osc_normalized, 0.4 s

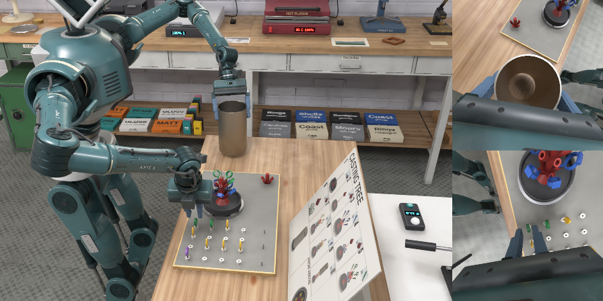R 402 -293 73, 0 27 -96, 100 0 0, 20. L 455 147 148, 14 -54 -83, -96 -26 0, 99. Base. Camera 631 -1254 866, -12 85 -52, 99 13 -2

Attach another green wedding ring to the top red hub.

[0.004, 0.001, -0.020, 0.000, 0.000, 0.000, 0.63, 0.000, 0.000, 0.000, 0.000, 0.000, 0.000, -0.56, 0.000, 0.000, 0.000]
